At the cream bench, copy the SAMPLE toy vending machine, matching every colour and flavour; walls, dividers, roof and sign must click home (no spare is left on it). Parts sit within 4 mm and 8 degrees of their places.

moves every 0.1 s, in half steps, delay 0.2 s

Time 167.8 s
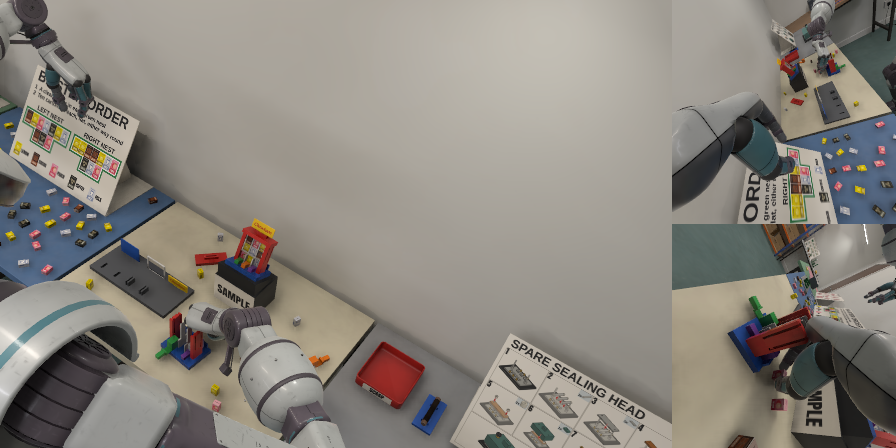C541 R476809492510587547408490538003t521539653i524572655m508554590e545742360 L366734602500600500404500528016t522468653i523416654m509446593e291693517

R500486500
R500466500m500500496
R500448500
R496426498m500500496
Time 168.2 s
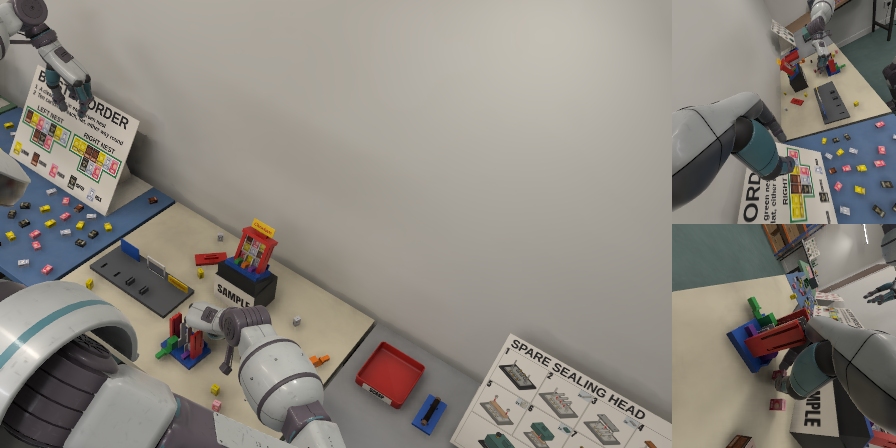C541 R476807492511587547408490539003t521540653i524572655m508554585e546741359 L366734602500600500404500528016t522468653i523416654m509446593e291693517

R488416493498504501500
R470416481498510501500m500501497
R450428466500516500500
R426442448500524500500
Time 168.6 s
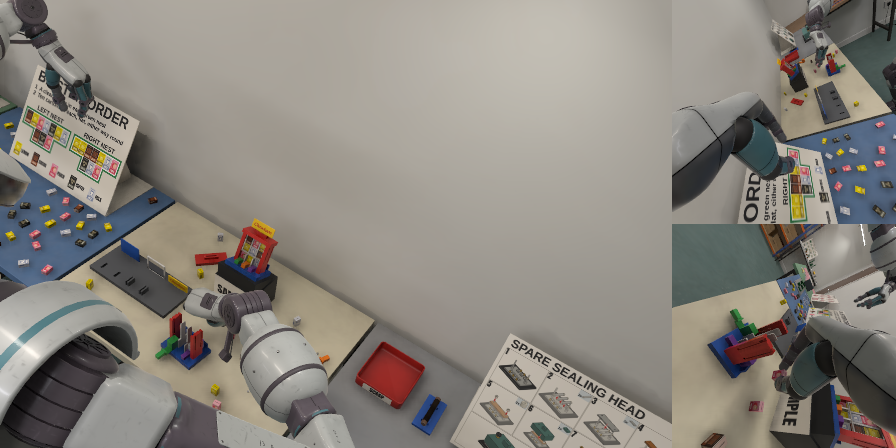C541 R474791490511587547409490540003t521540653i524572655m508554581e548737359 L366734602500600500404500528016t522468653i523416654m509446593e291693517

R412452439500528500500
R415468442500528500500m500501499
R426488451502526499500
R450518466501518497500
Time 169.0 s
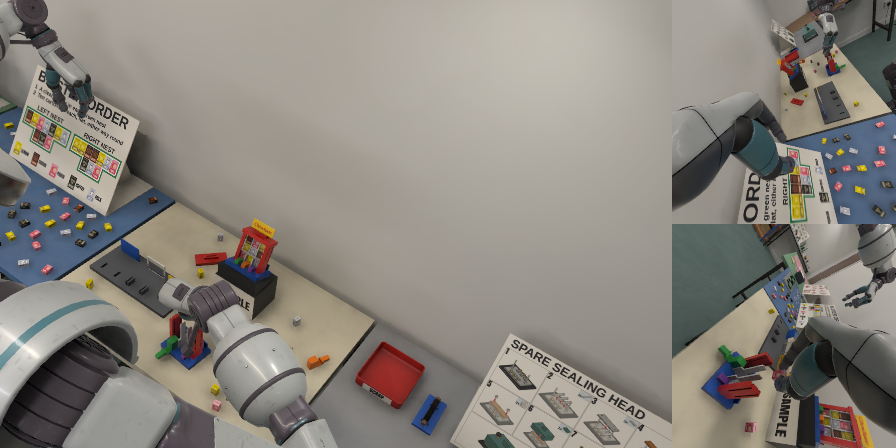C541 R459779479519588544417490555003t521540653i524572655m508555580e541747355 L366734602500600500404500528016t522468653i523416654m509446593e291693517

R472542480499510498500
R488562493500504500500
R496572498
R499568498
